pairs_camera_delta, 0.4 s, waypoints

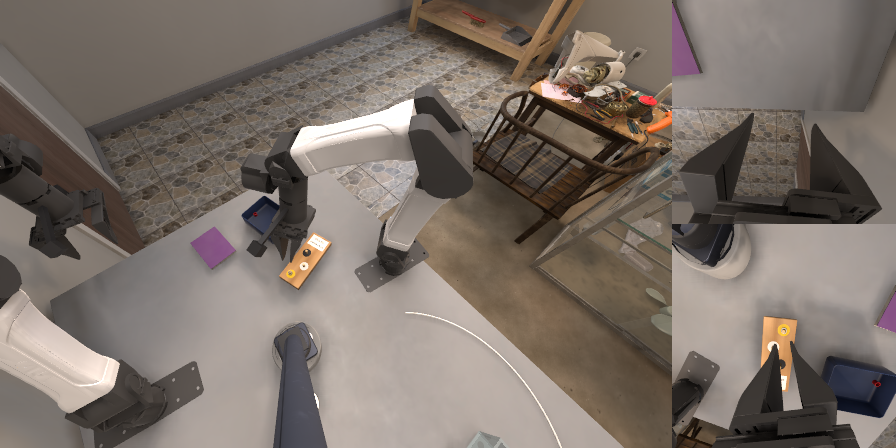R -110 74 591, -9 72 68, -96 -24 12, 17. L -537 52 581, 3 55 83, -87 42 -24, 75. Camera 631, 0 -53 -85

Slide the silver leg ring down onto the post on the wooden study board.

R: position x=+1 y=-10 z=-11 rotation rx=+0.0 ry=+0.1 rz=-0.1 | L: position x=+0 y=+0 z=+0
